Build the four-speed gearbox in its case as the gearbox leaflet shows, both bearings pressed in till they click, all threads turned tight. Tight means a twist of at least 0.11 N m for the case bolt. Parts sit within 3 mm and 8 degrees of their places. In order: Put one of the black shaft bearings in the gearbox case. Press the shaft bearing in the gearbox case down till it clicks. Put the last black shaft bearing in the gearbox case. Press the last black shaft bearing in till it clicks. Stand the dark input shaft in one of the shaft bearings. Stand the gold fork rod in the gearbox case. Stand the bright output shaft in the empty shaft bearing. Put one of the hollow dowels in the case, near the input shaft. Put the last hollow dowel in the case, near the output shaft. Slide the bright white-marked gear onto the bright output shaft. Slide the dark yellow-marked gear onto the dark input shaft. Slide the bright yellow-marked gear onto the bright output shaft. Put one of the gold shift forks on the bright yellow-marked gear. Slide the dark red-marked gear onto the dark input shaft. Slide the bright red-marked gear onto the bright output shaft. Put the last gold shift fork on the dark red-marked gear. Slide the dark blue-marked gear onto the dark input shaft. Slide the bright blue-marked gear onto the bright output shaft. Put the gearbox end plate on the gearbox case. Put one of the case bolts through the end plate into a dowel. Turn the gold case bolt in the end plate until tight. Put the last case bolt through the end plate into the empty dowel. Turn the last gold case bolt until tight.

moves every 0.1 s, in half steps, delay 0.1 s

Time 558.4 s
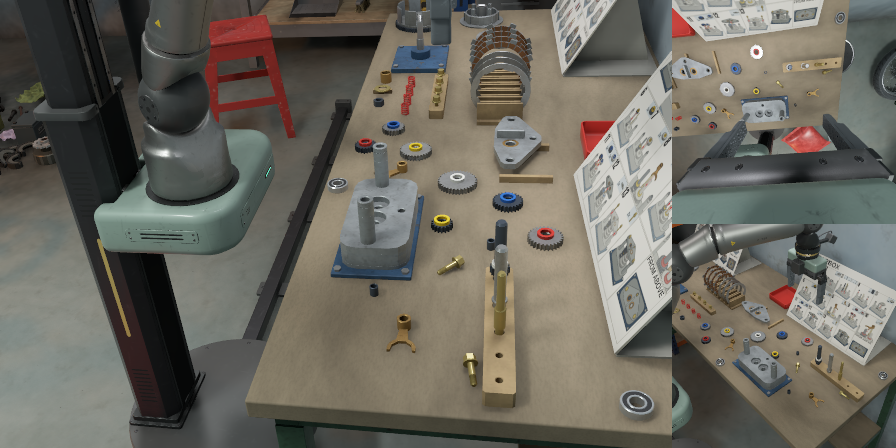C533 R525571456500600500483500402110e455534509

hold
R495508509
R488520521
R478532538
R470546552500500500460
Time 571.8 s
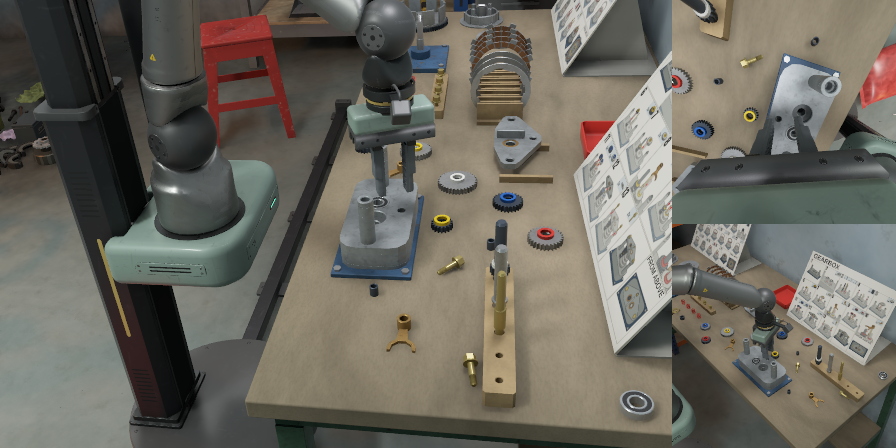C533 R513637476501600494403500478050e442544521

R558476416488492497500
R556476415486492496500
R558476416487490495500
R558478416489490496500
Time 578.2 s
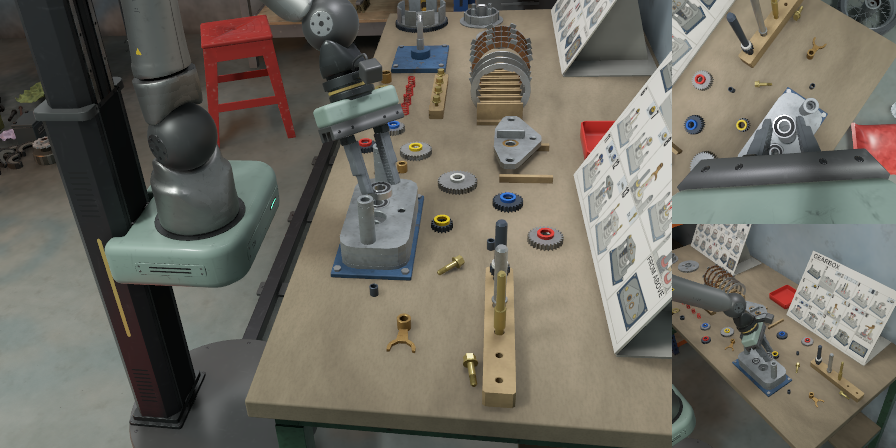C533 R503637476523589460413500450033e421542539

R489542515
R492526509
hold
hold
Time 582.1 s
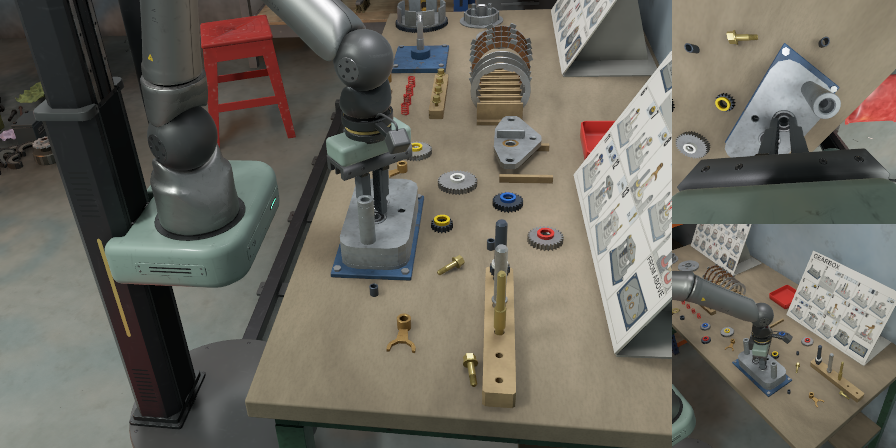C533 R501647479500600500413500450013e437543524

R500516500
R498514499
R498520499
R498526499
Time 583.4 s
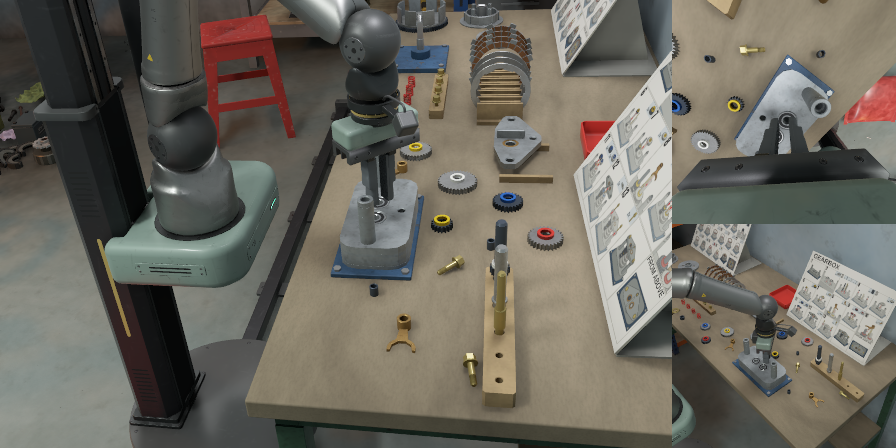C533 R507638475500600500413500450016e440544521

R571476442e551522444
R575482439e556528443
R576482440
R574482436
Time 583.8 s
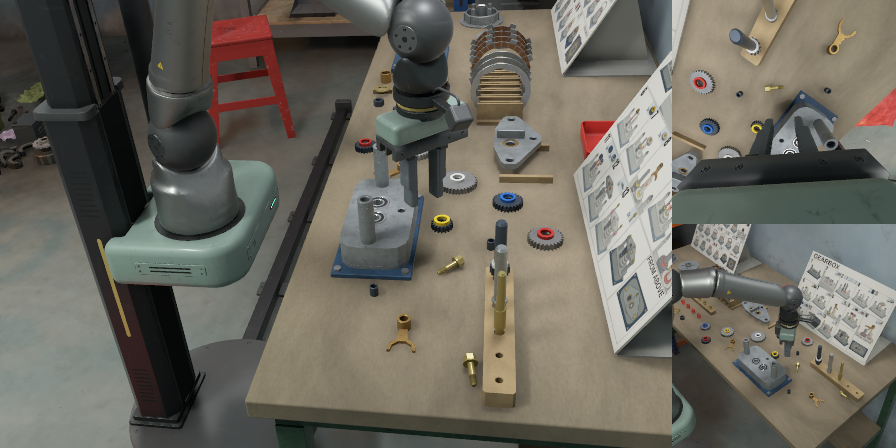C533 R523632462500600501413500450029e452550509

R572484440
R561486450
R548488461498500499500
R532492472
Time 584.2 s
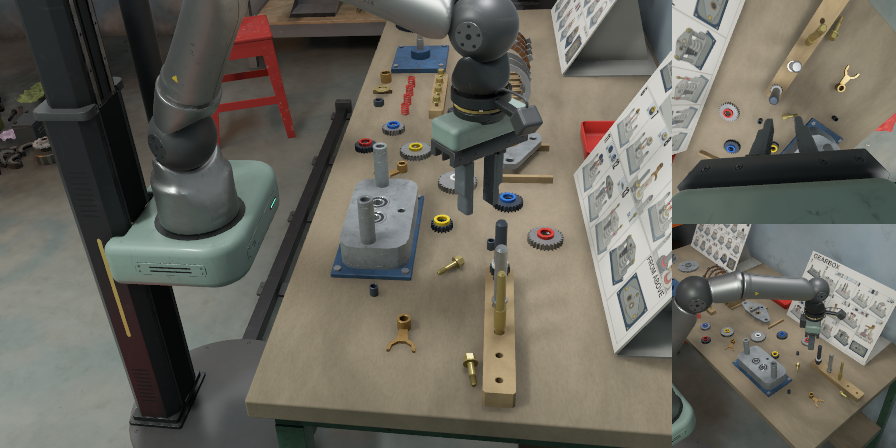C533 R537628449500600501413500450029e464559499

R522496483
R509498492
hold
hold
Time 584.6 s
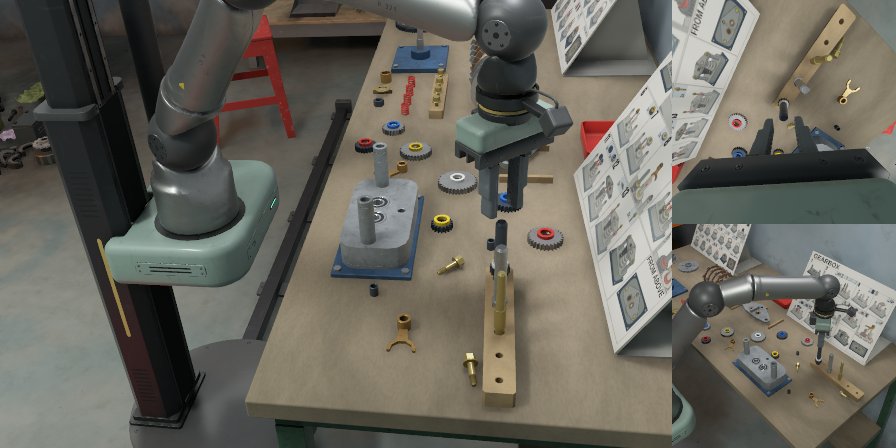C533 R541628446500600500413500450029e467562497

hold
R502514501
R501530503
R501548503
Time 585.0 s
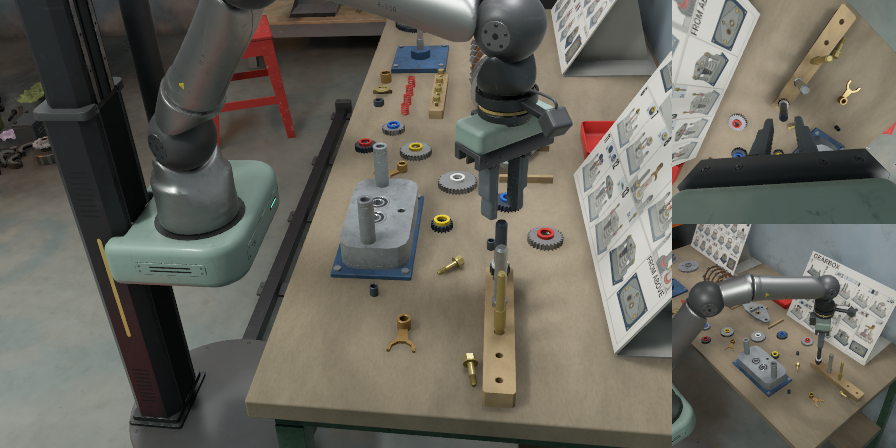C533 R541630446500600500413500450029e467562497

R500556500
R501550498
R500536500
R500518500
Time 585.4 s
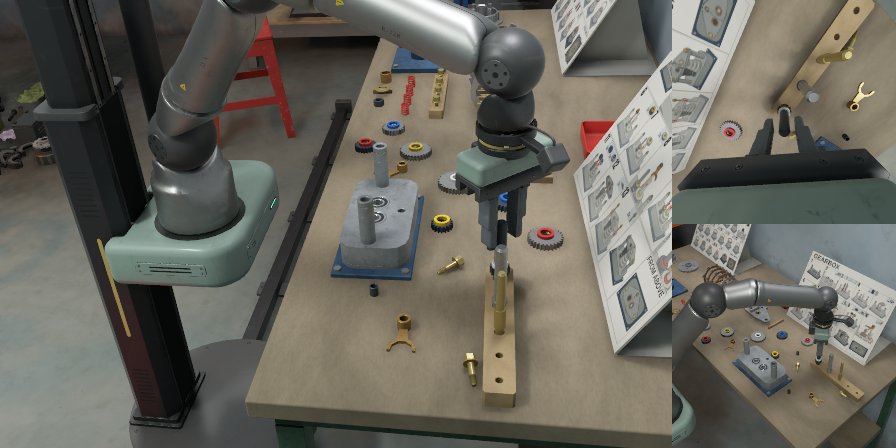C533 R541640446500600500413500450029e468563496

hold
hold
R500500500500500500470
hold
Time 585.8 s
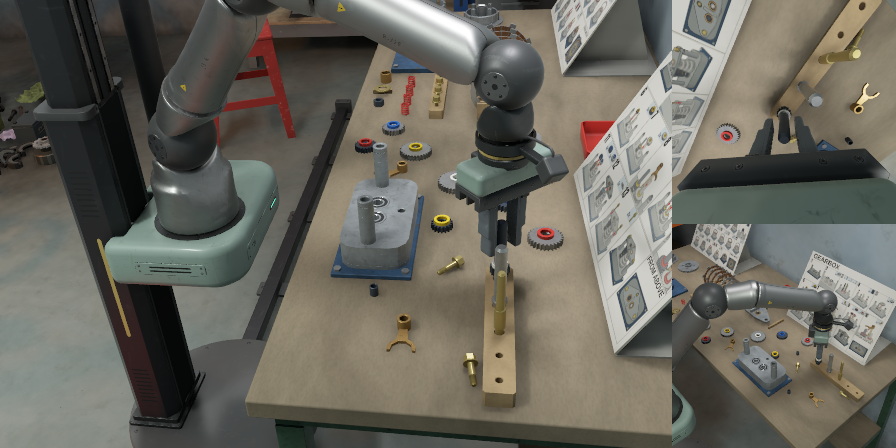C533 R541642446500600500413500450024e468563496

hold
hold
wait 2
R500482500
R499462502
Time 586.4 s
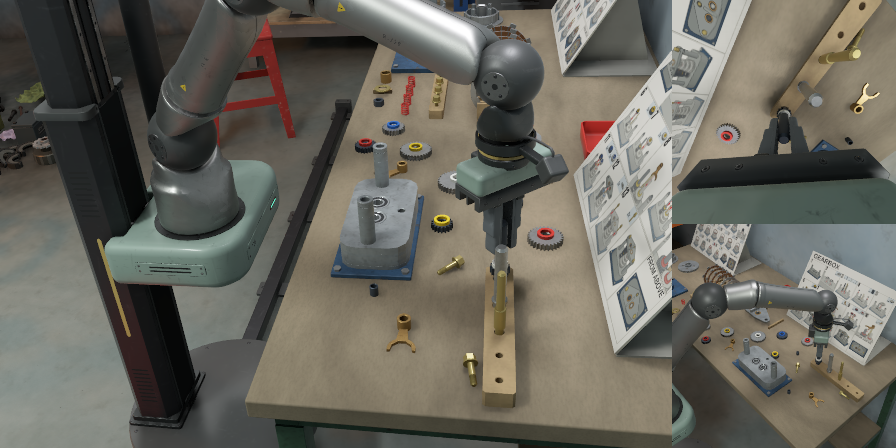C533 R541641446500600500413500450014e468563496

R496448502
R494444506
R489456512
R480472523
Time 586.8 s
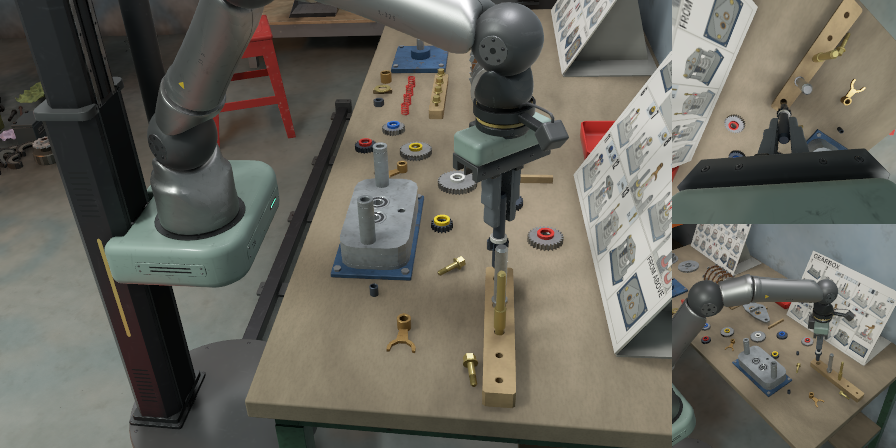C533 R540630448500600500413500450014e466560498

R461486544
R444492565
R436494574
R434496575
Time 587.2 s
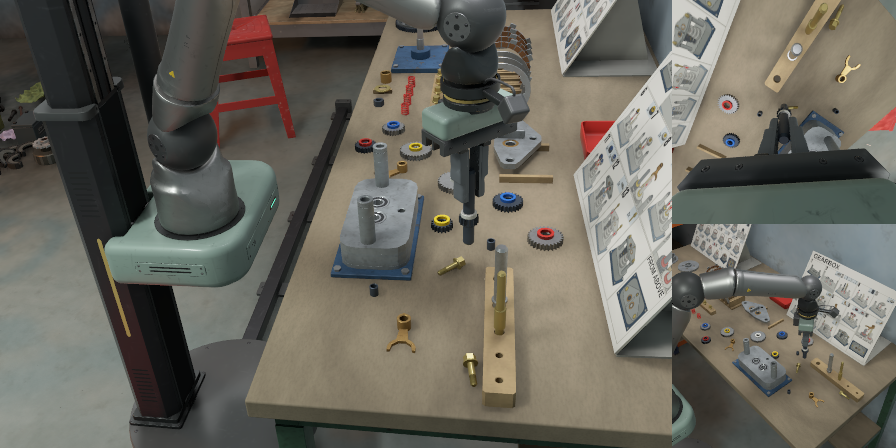C533 R529628460500600500413500450014e454551509

R434496575
R434496575
R434498575
R435498573
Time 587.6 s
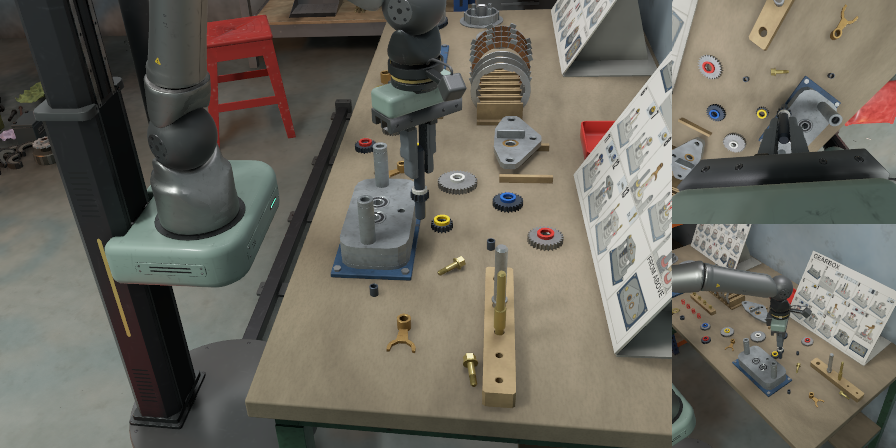C533 R514628477500600500413500450014e440544523

R445500563
R458500549
R472500532
R482500519
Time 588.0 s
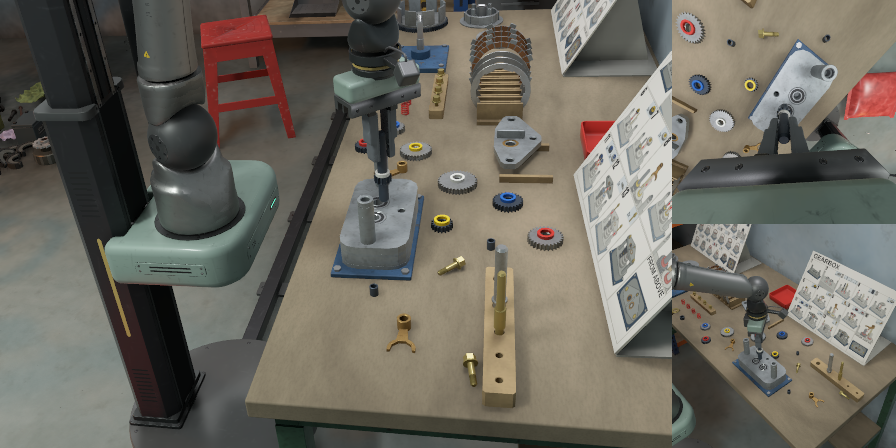C533 R504628488500600500413500450014e430542532

R492502509
R498500503
hold
hold
R500504500
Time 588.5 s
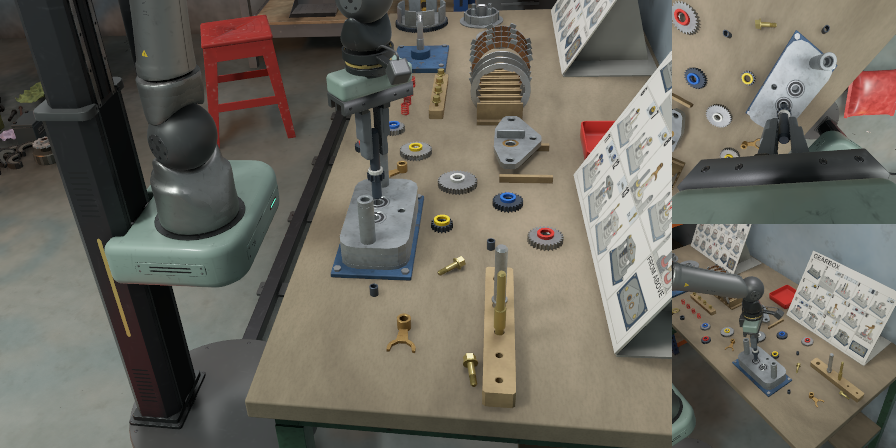C533 R503628490500600500413500450014e429542533

R501512503
R501516503
R500516500
R500518500
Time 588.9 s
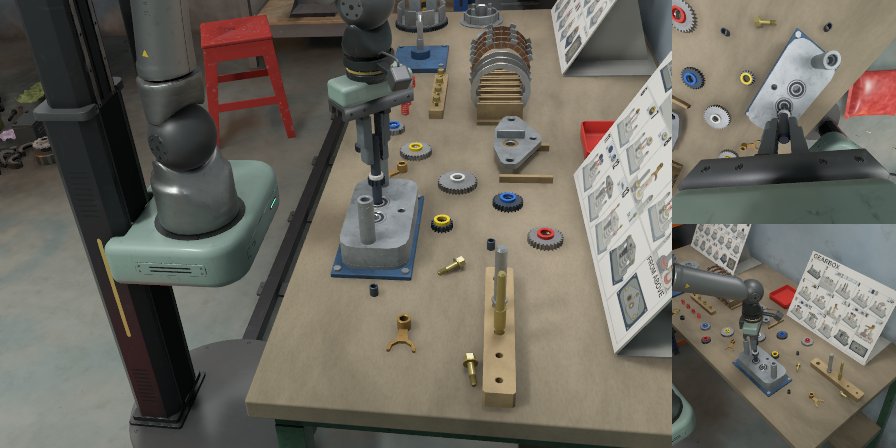C533 R503632490500600500413500450014e429542532

R500520500
R500520500
R500520500
R500518500
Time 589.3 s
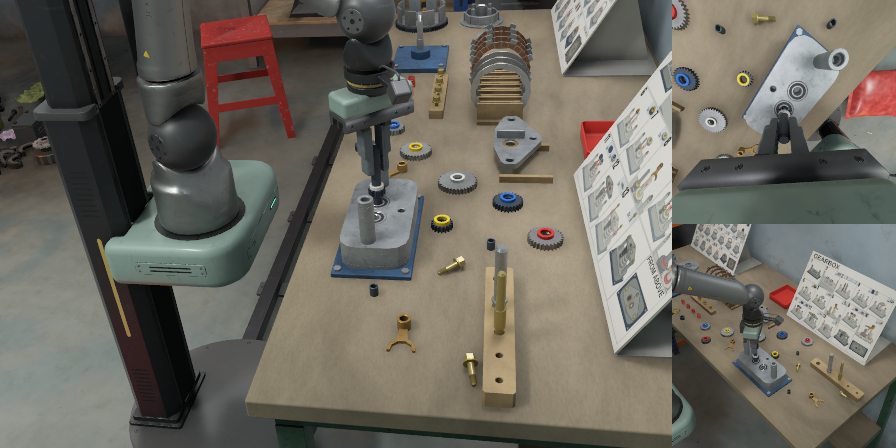C533 R503636490500600500413500450014e431542531

R500514500
R500508500
hold
hold
R500502500500500500511
